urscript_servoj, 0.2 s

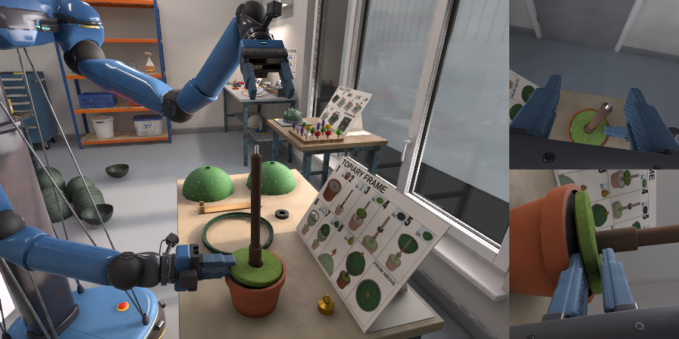R joints -4 7 81 78 -26 10, 664 -76 120, 86 50 -13, 12 7 99, 19. L joints -6 64 76 40 -101 148, 735 1 515, 39 -67 -63, -87 -50 0, 66. Torso joints 593. Base. Camera 870 -586 595, -25 89 -39, 96 28 1
servoj([-0.0747, 0.1142, 1.4100, 1.3613, -0.4550, 0.1691]) # right
rq_move(203) # right
servoj([-0.1130, 1.1226, 1.3301, 0.6927, -1.7656, 2.5892]) # left
rq_move(75) # left
set_torso([0.593])
set_base([0.000, 0.000, 0.0000])

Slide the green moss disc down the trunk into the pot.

servoj([-0.0682, 0.1021, 1.4234, 1.3552, -0.4613, 0.1741]) # right
rq_move(200) # right
servoj([-0.1135, 1.1238, 1.3281, 0.6922, -1.7650, 2.5888]) # left
set_base([0.000, 0.000, -0.0003])
